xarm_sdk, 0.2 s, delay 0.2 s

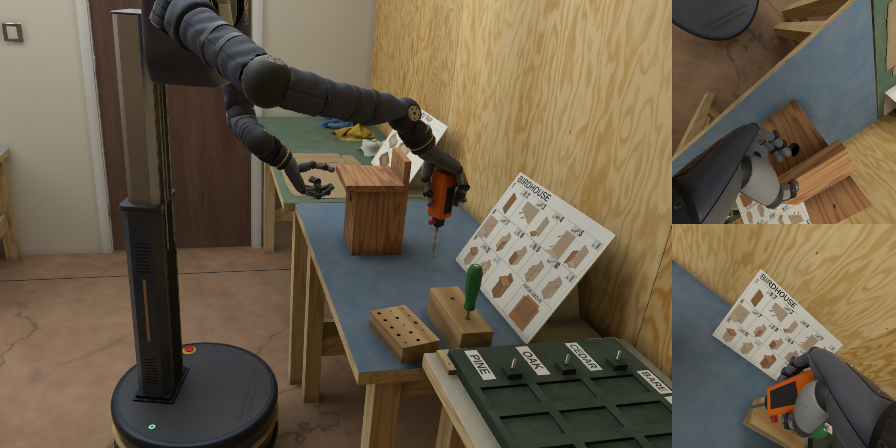R 663 -269 274, 2 -2 -100, 97 25 2, 33, tips -6 21 121, 21 64 124, 6 72 125, -13 77 121, -28 88 110. L 397 14 208, 97 25 -1, 1 0 100, 34, tips 15 -22 124, 24 -71 125, 6 -71 125, -10 -40 66, -22 -40 59. Base. Camera 468 -1525 723, -3 92 -39, 100 5 6
right.set_servo_cartesian([662.7, -269.4, 273.8, 179.0, 1.5, 104.5])
right.set_gripper_position(288)
right.move_thumb(-5.8, 20.6, 121.1)
right.move_index(21.2, 64.0, 123.8)
right.move_middle(6.4, 72.4, 124.8)
right.move_ring(-12.9, 76.9, 121.4)
right.move_little(-27.8, 87.7, 109.7)
left.set_servo_cartesian([397.0, 14.5, 208.3, 90.5, -0.1, 104.5])
left.set_gripper_position(300)
left.move_thumb(15.0, -22.2, 124.4)
left.move_index(23.8, -71.0, 125.1)
left.move_middle(6.4, -71.1, 125.2)
left.move_ring(-9.7, -40.2, 66.1)
left.move_little(-21.8, -39.6, 59.4)
base.move(0.0, 0.0, 0.0)

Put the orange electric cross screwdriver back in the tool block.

right.set_servo_cartesian([695.8, -324.2, 247.0, 179.1, 1.6, 86.9])
right.set_gripper_position(155)
right.move_thumb(2.7, 55.4, 110.6)
right.move_index(20.3, 52.0, 119.8)
right.move_middle(5.7, 63.2, 122.6)
right.move_ring(-12.2, 71.6, 120.7)
right.move_little(-27.9, 88.8, 109.7)
left.set_servo_cartesian([396.7, 14.9, 208.4, 90.4, -0.1, 104.5])
left.move_thumb(15.1, -21.6, 124.6)
left.move_middle(5.7, -71.0, 125.2)
left.move_ring(-10.1, -40.2, 65.6)
left.move_little(-21.6, -39.6, 59.5)
